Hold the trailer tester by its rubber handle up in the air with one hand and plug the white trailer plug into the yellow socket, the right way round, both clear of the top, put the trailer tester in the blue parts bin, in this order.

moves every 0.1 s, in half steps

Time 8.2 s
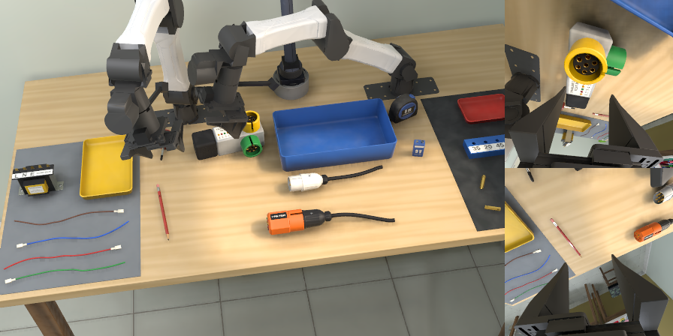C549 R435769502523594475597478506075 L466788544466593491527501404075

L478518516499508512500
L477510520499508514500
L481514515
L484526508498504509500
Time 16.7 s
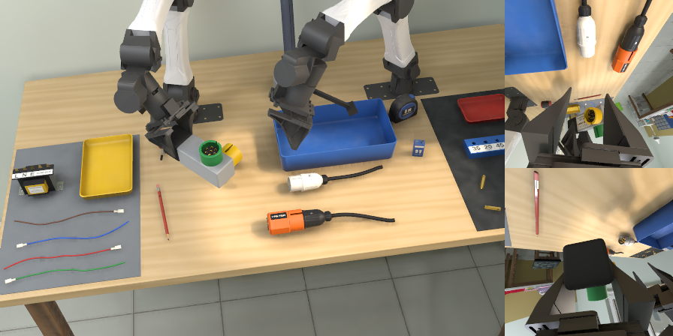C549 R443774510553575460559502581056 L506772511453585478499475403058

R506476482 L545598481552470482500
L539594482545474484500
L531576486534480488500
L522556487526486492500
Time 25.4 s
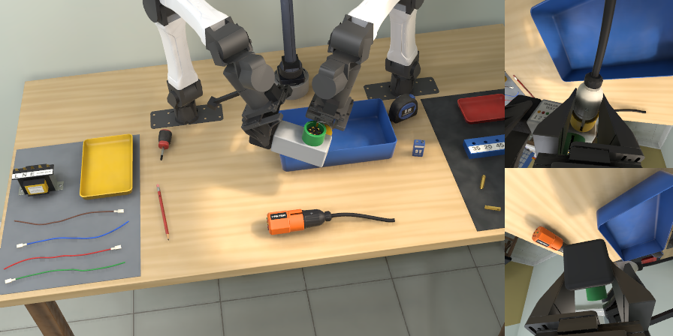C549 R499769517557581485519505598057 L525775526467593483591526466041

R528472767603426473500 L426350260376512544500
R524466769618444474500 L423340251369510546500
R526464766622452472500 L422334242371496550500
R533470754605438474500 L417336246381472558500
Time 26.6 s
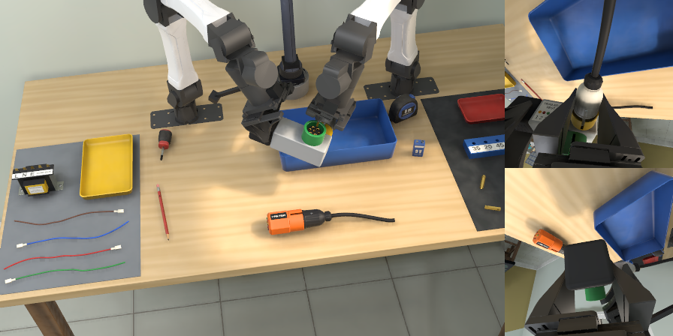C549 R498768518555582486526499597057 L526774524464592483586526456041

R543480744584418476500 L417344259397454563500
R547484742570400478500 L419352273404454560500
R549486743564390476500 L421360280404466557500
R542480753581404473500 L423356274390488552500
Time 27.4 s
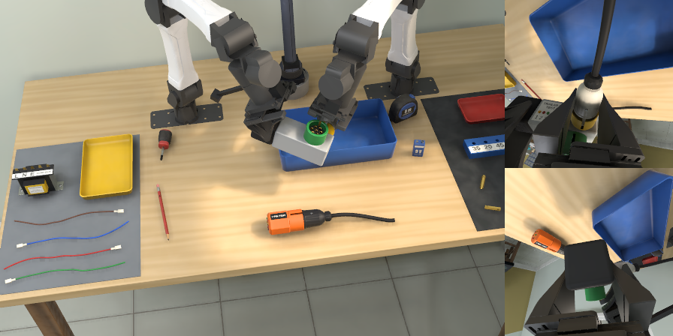C549 R499767519554583487526499597057 L527773524463592484586527456041

R541478744583418477500 L415340257396454564500
R545482742568400476500 L416350270403456562500
R546484743565392477500 L420358278401468558500
R537480752582404474500 L422354272388490551500
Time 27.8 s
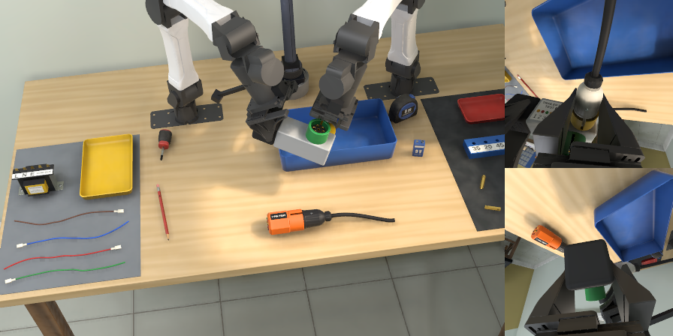C549 R501766518553584485519505598057 L527773525465592484589528465041

R530474759602422472500 L426348260374508547500
R526468763617442471500 L426338250368506548500
R527464762622452472500 L425328245367494552500
R534470757608438474500 L420332251381472558500
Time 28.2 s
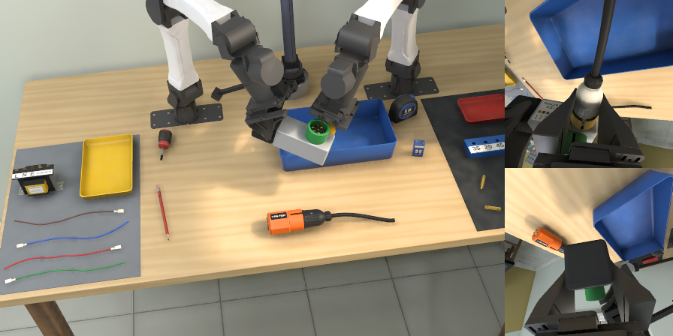C549 R500766518553584486526500597057 L527773524462591483586527456041

R543478748587418478500 L419340263397454563500
R546484743573400477500 L421352274404456560500
R547486746567392478500 L422358282402468556500
R538480755582404474500 L425354278388490551500
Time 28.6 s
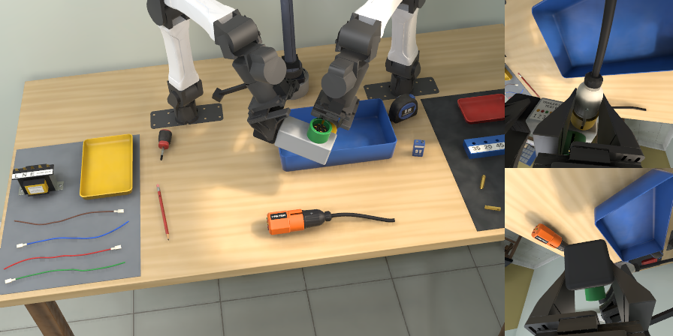C549 R501765517552584485519506598057 L527773525464592483589529465041

R530474761603424473500 L429348266375510546500
R526470763619442472500 L429338256368508548500
R527468762623452473500 L427332249370496552500
R533472754607438475500 L422334252382474559500
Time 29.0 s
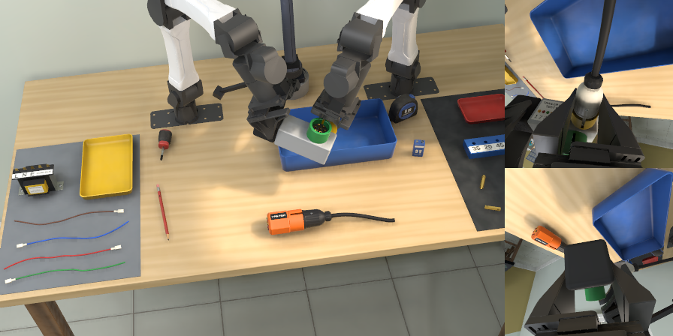C549 R501765518552584487525500597057 L528772523461591482586528456041

R541480750586420480500 L419344266399456564500
R544484747571400479500 L420354278406458561500
R544486749569392479500 L421360287405470556500
R538482755584404476500 L429356280390492549500
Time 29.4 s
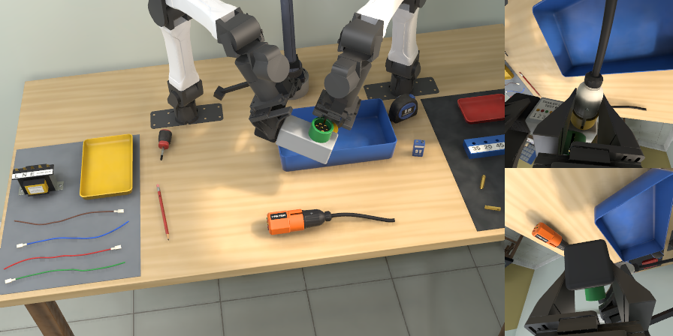C549 R502764517551585485519506598057 L528772524463591483589530465041

R528476760605424471500 L433350268375510546500
R525470765619442472500 L431340257367508547500
R524466762623452473500 L429332250368496551500
R531472757608438477500 L425336258384476557500
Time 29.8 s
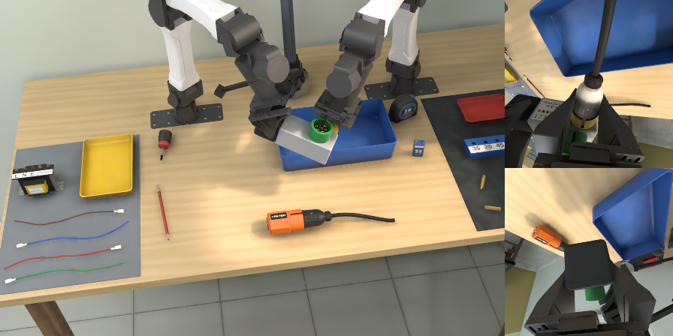C549 R501764518551585486525500597057 L528771523460590482585529456041

R540480751587418478500 L423344271400458562500
R544484749574400478500 L423354284407460560500
R544486749569392479500 L427360289405468556500
R538480755585406477500 L431354280391488551500
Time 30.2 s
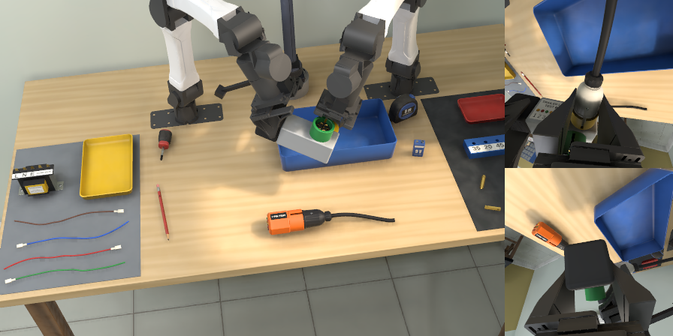C549 R503764517550585485519506598057 L528772524461591483588531464041

R530478749599428475500 L435356278383502544500
R526482693581450479500 L445390318405502539500
R527486623553470483500 L458428373437496530500
R525478549521484486500 L478462436470492520500
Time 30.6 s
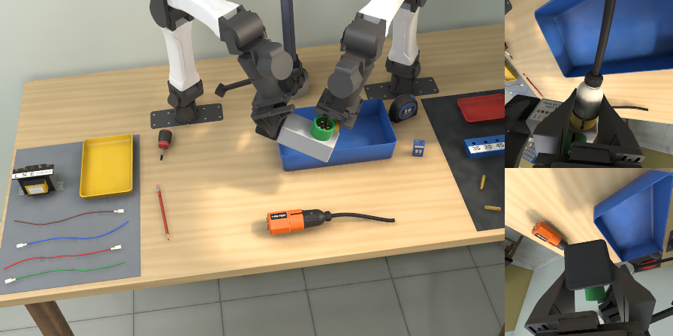C549 R502763517549586485521505598057 L528771525460590485586532461041

R524468488492496487500 L496486489497488510500
R523468480488498489500 L500492500502488507500
R522470484
R523472490491496488500 L500496497499494504500
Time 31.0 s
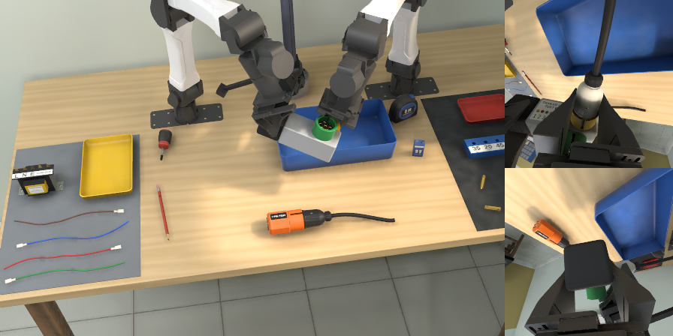C549 R502763515548586482523508597056 L528771526460590486587534464041

R522472491
hold
R523474503497494488500 L496490485494496505500
R524484564522480484500 L480468427466500515500
R525490632551466483500 L464440362436500524500
R526490688572450482500 L447408312415490536500
R526490731585434484500 L435378275401478545500
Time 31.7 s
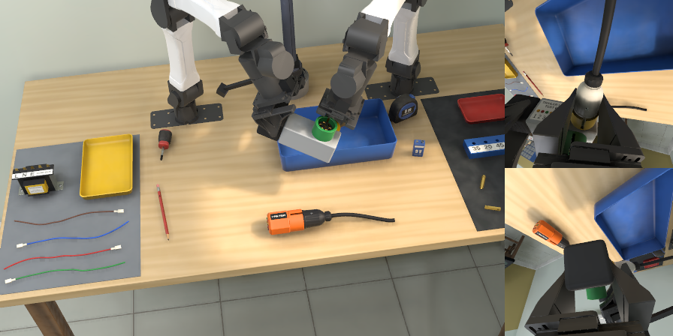C549 R502763516549586484523505597056 L529771524459590484587533463041

R531488747582416484500 L431372270399478547500
R530488754581404483500 L431368270397484547500
R528482757592412482500 L433362264385502543500
R526476761606430480500 L438354257373518539500
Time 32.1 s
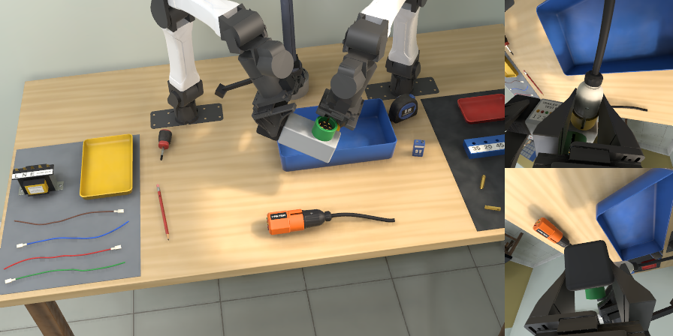C549 R503762517550586485518507598057 L529771523458590484587533463041

R524472762619448480500 L438344247367516540500
R524470762621456479500 L436338243367506542500
R529476756607440481500 L432346255382486546500
R537484742586424483500 L433364278404472547500
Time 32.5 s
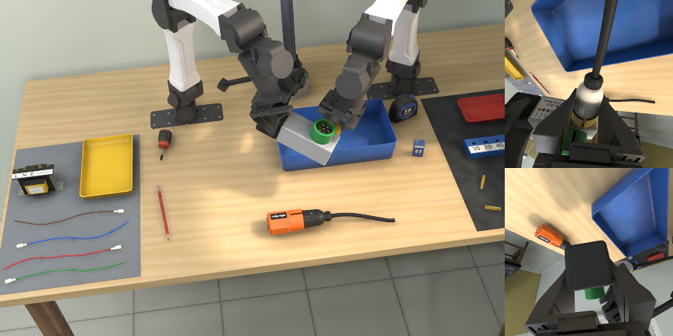C549 R503761517549586485529500596057 L530770520456588482582532454041

R539490683558428486500 L441402332433474539500
R540494616530442490500 L457444392461482525500
R532490547506470492500 L474470448485490514500
R521478483486498492500 L494488495506494505500
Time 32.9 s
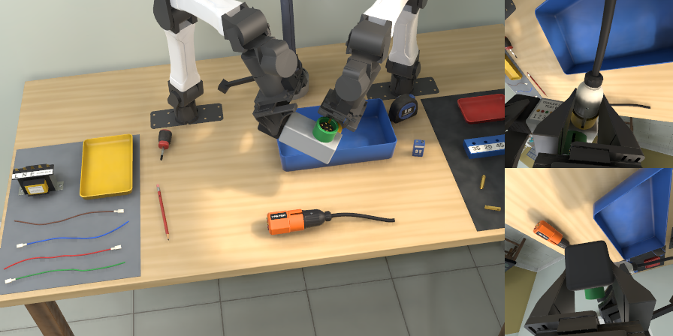C549 R503761516547587484524506597057 L530771524457590488584535459041

R509468439474514491500 L505494529518494499500
R502458408463524492500 L515500556530492493500
R500456407463522492490 L516500562530496493500
R506456419464518491490 L515500549526496495500
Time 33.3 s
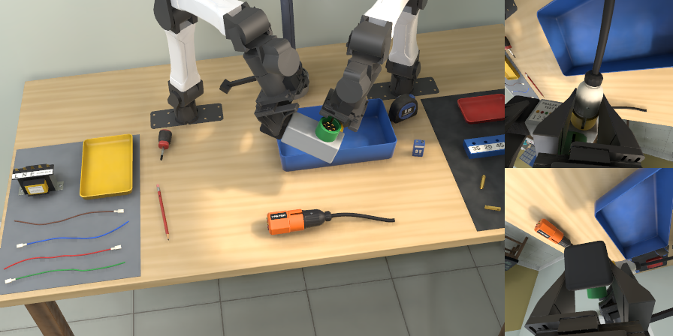C549 R502761513545587479527509596056 L530771526458590491585536462041

R515466454478506489490 L504496518510498500500
R522474487491496488500 L493492490496500505500
R522476494494494488500 L492490484494498505500
R520476493 L491490488495500506500
R519476492 L491490488
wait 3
R510490497496498495519 L488484489493500510500
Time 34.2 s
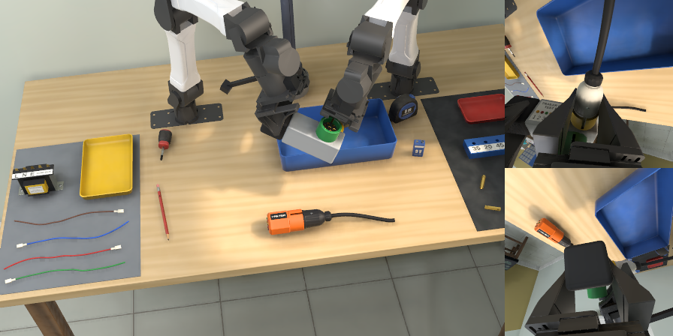C549 R503761514546587480526508596058 L531770524458590490586536462041

R500498503500500500500 L486478489490502510500
R485484506 L486478489489502512500
R469462511498502503500
R461442521482498511500
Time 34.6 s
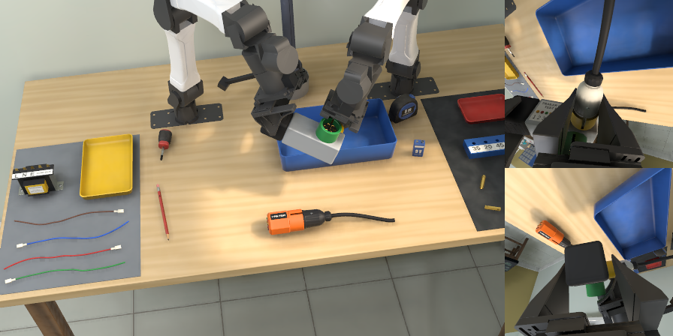C549 R501759516544588481526508596075 L530771524458590490586536462041

R457432523461494518500
R466444525443490525500
R479462524434486528500
R487486523433486529500
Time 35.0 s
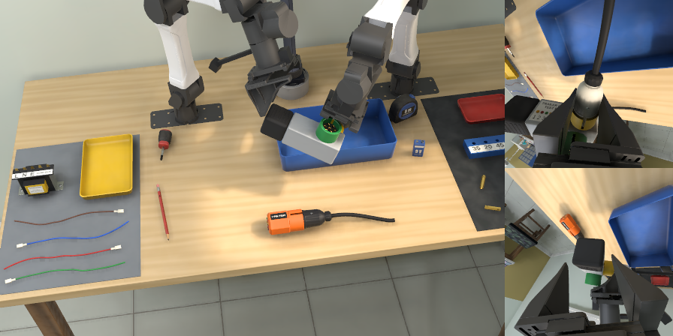C549 R496751520533583456517541590075 L530771524458590490585536462041

R493496520430486530500
R497500518431486528500
R498500516429484527500
R499502512428486526500
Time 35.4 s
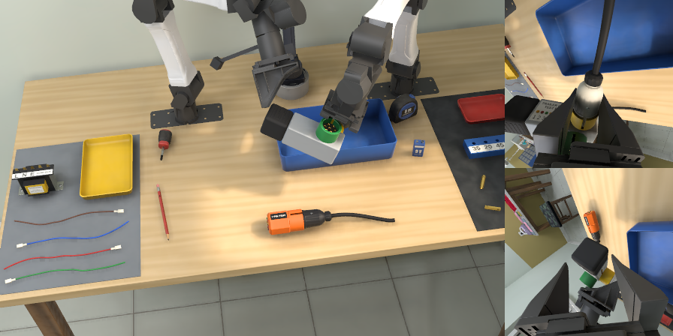C549 R495751522524565428501574567075 L530771524458590490585536462041

R500506510426486524500
R502510507425486526500
R502512507428486526500
R500512507433488522500
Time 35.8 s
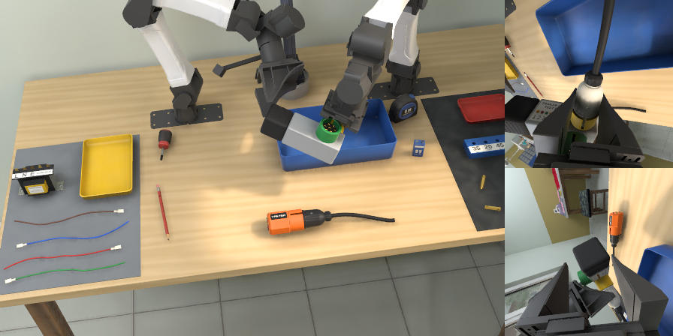C549 R496754523523533409484594530075 L530771524458590490586536462041

R497512508443492519500
R497508508454494515500
R495504506467496510500
R496502505481498505500
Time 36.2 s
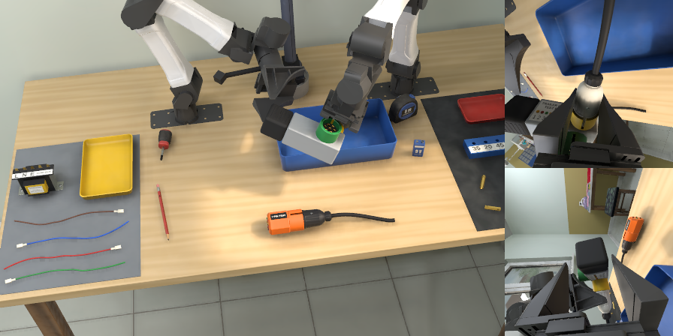C549 R495754524524511404475597505075 L530771524458590490586536462041

hold
hold
hold
hold
R504510498499502504500
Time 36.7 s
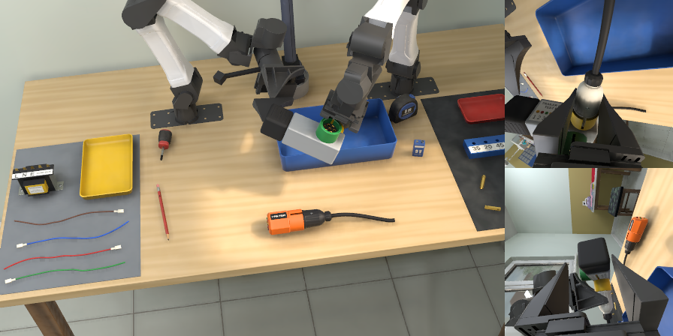C549 R495754524525509403475597503075 L530771524458590490586536462041

R508512496501504506500
R512512494501508508500
R516506492501508506500
R523500477
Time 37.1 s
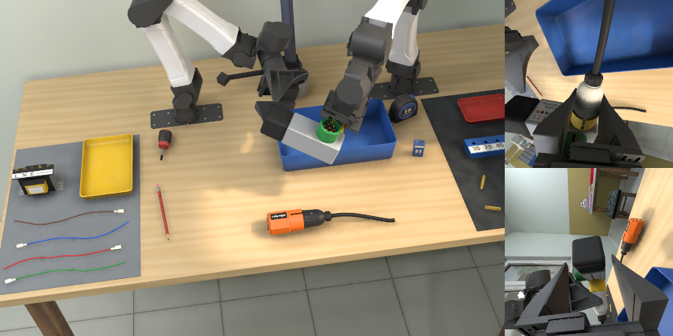C549 R497757523522511403471596504075 L530771524458590490586536462041

R526500462498504499500
R527502455
R526502459500500497500
R520502467
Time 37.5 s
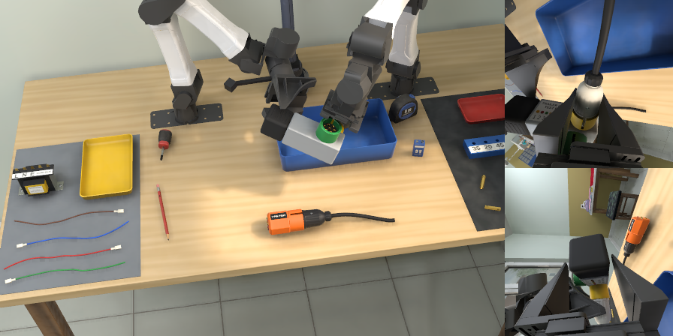C549 R500757517520510403471596504075 L530771524458590490586536462041

R514502478500500497460
R510500487501500498460
R506498492500500500460
R506496495498500499490
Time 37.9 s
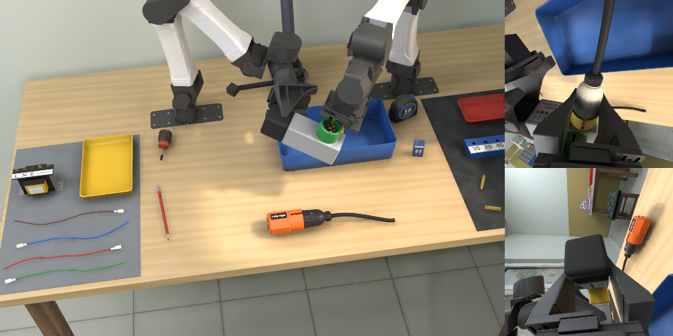C549 R501758515520510403471596504056 L530771524458590490586536462041

R506496495498500499490
R506496495500498500490
R506494495500498500500
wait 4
R504482495499500492500 L494488495495502506534
